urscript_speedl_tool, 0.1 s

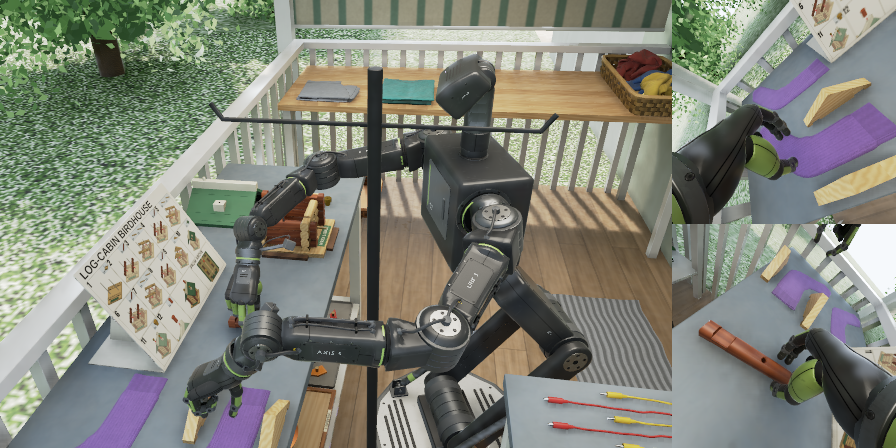R -230 910 1033, 1 100 -1, -16 0 -99, 36, tips 15 21 124, 24 72 125, 6 72 125, -10 40 66, -22 39 59. L -236 808 672, 0 100 -6, 99 -1 -17, 36, tips 15 -22 125, 23 -72 125, 6 -73 126, -10 -40 66, -22 -39 59. Base. Camera 942, -1 53 85, 100 3 0

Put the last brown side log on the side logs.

speedl(in_tool([-0.002, 0.001, 0.039, 0.00, 0.00, 0.00]), a=5) # right
rq_move(159) # right
set_thumb([0.000, 0.000, 0.000]) # right
set_index([0.000, 0.000, 0.000]) # right
set_middle([0.000, 0.000, 0.000]) # right
set_ring([0.000, 0.000, 0.000]) # right
set_little([0.000, 0.000, 0.000]) # right
speedl(in_tool([0.000, 0.000, 0.000, 0.00, 0.00, 0.00]), a=5) # left
rq_move(160) # left
set_thumb([0.000, 0.000, 0.000]) # left
set_index([0.000, 0.000, 0.000]) # left
set_middle([0.000, 0.000, 0.000]) # left
set_ring([0.000, 0.000, 0.000]) # left
set_little([0.000, 0.000, 0.000]) # left
set_base([0.000, 0.000, 0.00])
